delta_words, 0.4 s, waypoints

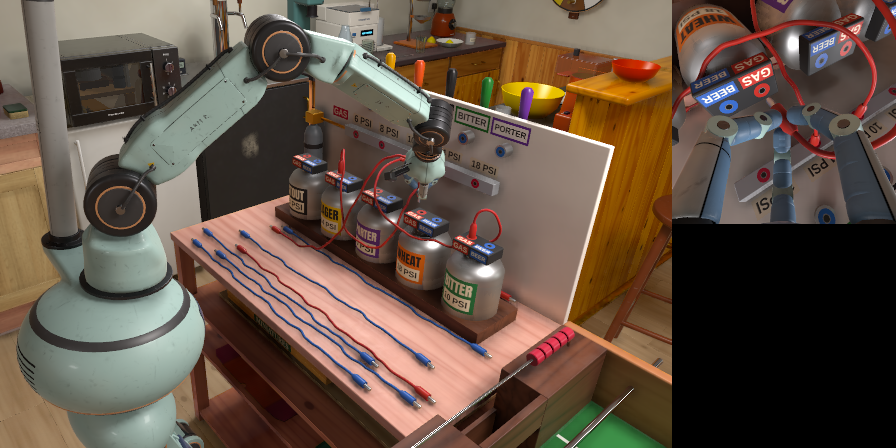R 216 561 1240, 6 81 58, 5 -58 81, 10, tips 0 -11 145, 13 4 145, -13 5 145. Base. Camera 844, 1 47 88, 100 -3 0

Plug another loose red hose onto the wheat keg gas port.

R right 7 down 25 away 8 tipaway 2 cw 1 close 10t500507496i480495489m518494490 B500500500
